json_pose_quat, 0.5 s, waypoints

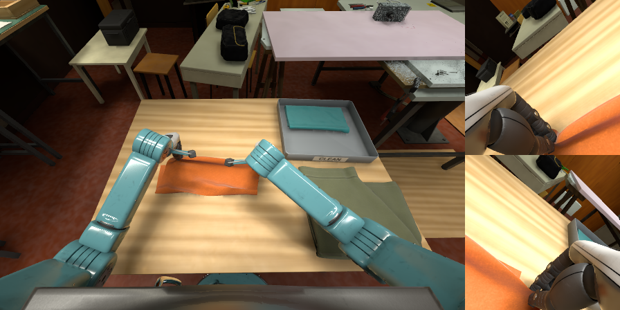R 498 -87 759, 0 0 -100, 96 -28 0, 0, tips 16 40 125, 21 52 126, 5 48 125. L 535 192 759, 0 0 -100, -99 -16 0, 0, tips 12 -41 124, 21 -47 125, 3 -50 125. Base. Head 0 55. Camera 160 0 1302, 57 0 -82, 0 -100 0
{"right": {"position": [0.498, -0.087, 0.759], "rotation": [0.000, 0.799, 0.602, 0.000], "gripper": 0.000, "thumb": [0.016, 0.040, 0.125], "index": [0.021, 0.052, 0.126], "middle": [0.005, 0.048, 0.125]}, "left": {"position": [0.535, 0.192, 0.759], "rotation": [0.000, -0.763, 0.646, -0.001], "gripper": 0.000, "thumb": [0.012, -0.041, 0.124], "index": [0.021, -0.047, 0.125], "middle": [0.003, -0.050, 0.125]}, "base": [0.000, 0.000, 0.000], "head": [0.000, 0.961]}

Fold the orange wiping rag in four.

{"right": {"position": [0.508, -0.085, 0.824], "rotation": [0.013, 0.787, 0.617, 0.009], "thumb": [0.019, 0.075, 0.107], "index": [0.019, 0.029, 0.114], "middle": [0.005, 0.037, 0.119]}, "left": {"position": [0.536, 0.194, 0.823], "rotation": [0.012, -0.755, 0.656, -0.010], "thumb": [0.019, -0.076, 0.106], "index": [0.019, -0.027, 0.114], "middle": [0.005, -0.039, 0.118]}, "head": [-0.002, 0.960]}
